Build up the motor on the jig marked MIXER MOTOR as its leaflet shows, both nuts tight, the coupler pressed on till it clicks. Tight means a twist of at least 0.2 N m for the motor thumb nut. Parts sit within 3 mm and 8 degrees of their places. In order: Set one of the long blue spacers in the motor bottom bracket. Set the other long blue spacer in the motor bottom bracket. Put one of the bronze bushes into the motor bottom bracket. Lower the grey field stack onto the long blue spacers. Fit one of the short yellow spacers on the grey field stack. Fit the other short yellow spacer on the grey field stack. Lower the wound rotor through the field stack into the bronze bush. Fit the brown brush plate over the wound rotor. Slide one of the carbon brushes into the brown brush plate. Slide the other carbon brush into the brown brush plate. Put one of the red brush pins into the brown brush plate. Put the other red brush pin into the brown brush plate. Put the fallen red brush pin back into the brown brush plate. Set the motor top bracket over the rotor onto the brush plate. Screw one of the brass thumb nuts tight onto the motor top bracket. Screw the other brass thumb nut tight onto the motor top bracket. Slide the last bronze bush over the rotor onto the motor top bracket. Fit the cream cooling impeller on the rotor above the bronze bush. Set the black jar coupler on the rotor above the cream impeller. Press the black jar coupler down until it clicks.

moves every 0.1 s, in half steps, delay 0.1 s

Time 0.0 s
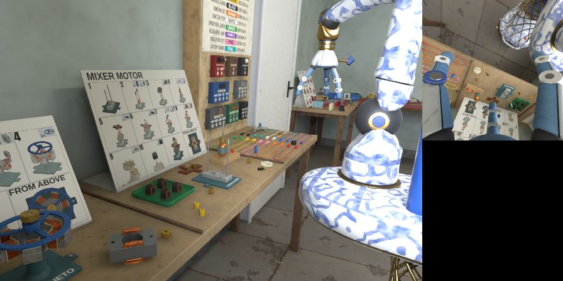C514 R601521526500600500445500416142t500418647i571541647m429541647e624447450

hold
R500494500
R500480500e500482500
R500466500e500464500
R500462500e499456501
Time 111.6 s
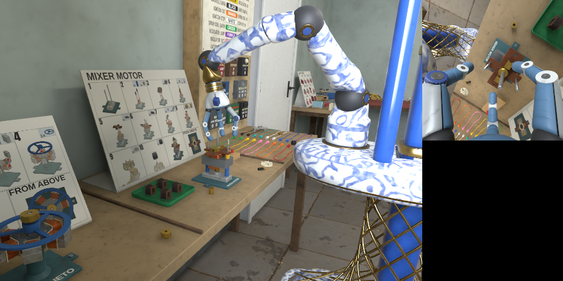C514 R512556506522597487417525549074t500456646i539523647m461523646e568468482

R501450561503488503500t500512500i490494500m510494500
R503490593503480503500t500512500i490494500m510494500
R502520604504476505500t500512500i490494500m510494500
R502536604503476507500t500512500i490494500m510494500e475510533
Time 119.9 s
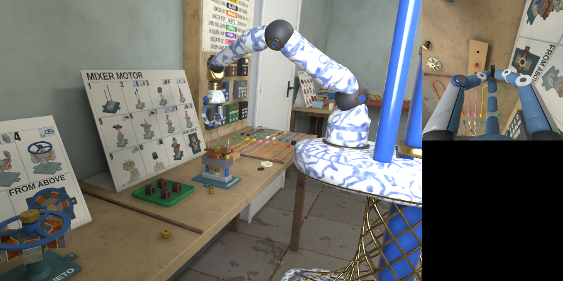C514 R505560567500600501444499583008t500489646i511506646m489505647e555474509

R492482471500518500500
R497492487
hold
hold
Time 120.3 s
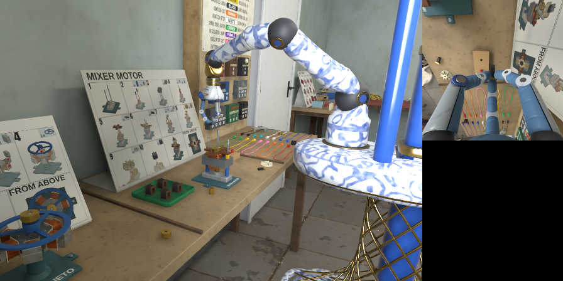C514 R503557562500600501454499589008t500489646i511506646m489505647e556474503

Rt500507497i489497495
hold
hold
R498500501
hold
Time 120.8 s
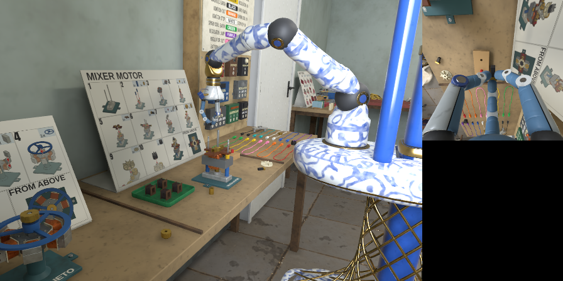C514 R503557562500600501453500588008t500489646i511506646m489505647e556474503

hold
hold
B498501500
B494505500
B488511500
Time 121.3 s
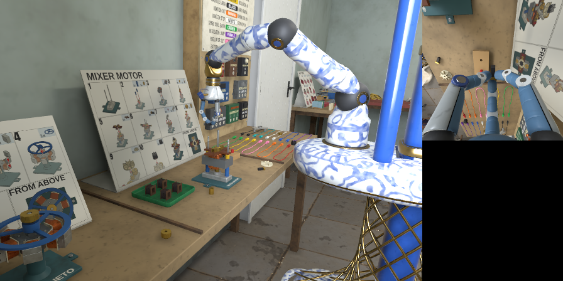C514 R503557562500600500453500588008t500489646i511506646m489505647e556474503

B482517500
B476522500
B472525500
B469528500
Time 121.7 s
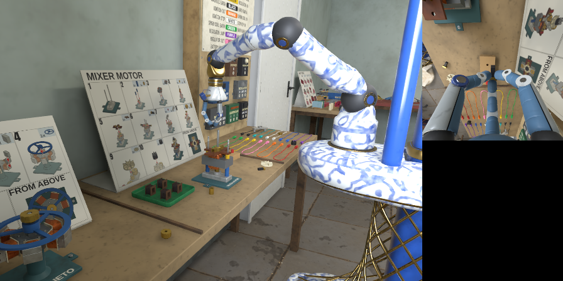C514 R506557553500600500453500588008t500489646i511506646m489505647e559474494

B468529500
B468529500
B469528500
B472526500
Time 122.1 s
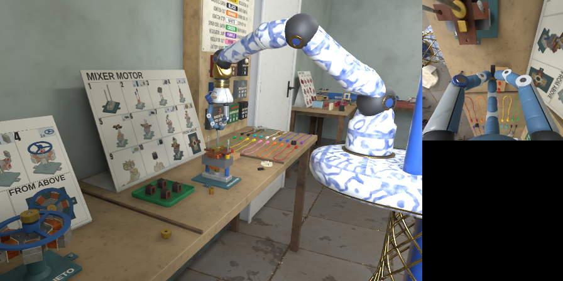C514 R511557537500600501453499588008t500489646i511506646m489505647e564474476

B476522500
B481517500
B487511500
B494506500
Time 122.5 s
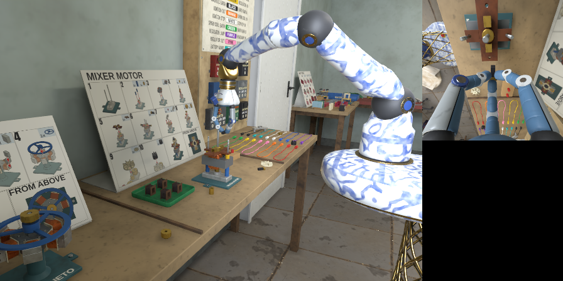C514 R516557522500600501453499588008t500489646i511506646m489505647e569474463

hold
hold
hold
hold
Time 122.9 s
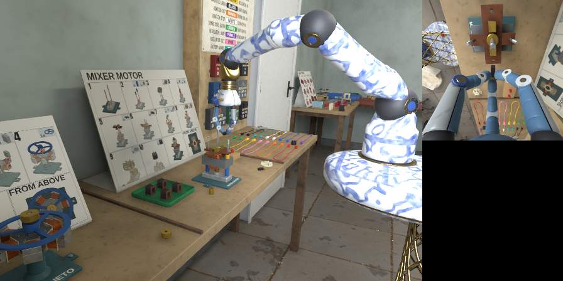C514 R516557520500600501453499588008t500489646i511506646m489505647e569474461

hold
R500500500
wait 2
R500524503
R501548504497500500500
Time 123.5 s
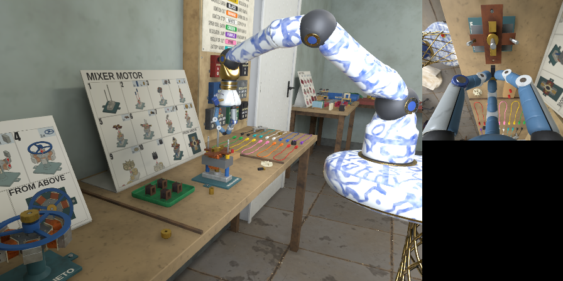C514 R516557520500600501453499588008t500489646i511506646m489505647e569474461

R501554504
R503546503
R503528500m512494493
hold
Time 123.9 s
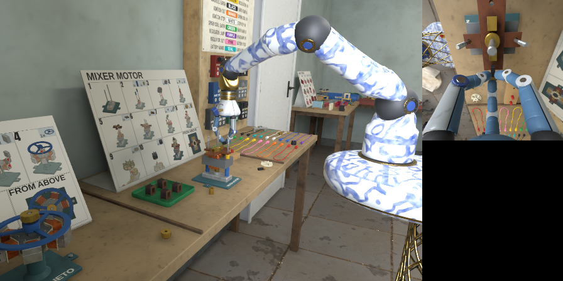C514 R517567520500600499453501588008t500489646i511506646m489505647e567477463

hold
hold
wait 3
R497500500
R496504498497496500500
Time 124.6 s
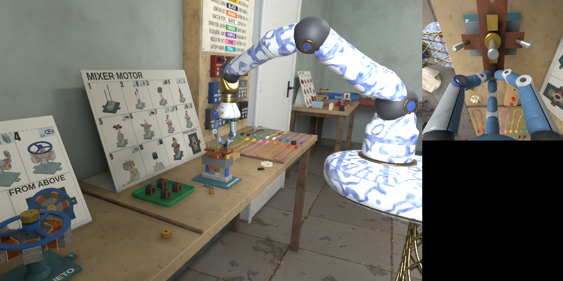C514 R517569520500600499453501588008t500489646i511506646m489506647e566478463

R495506497
R495504494
R495502491
R495500491
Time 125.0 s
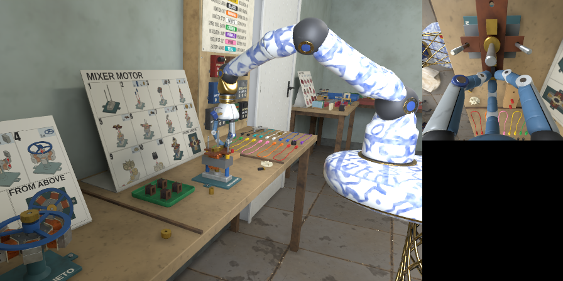C514 R516570519500600498452502588008t500489646i511506646m489506647e566478463

R494500492
R495500491
R497500493
hold
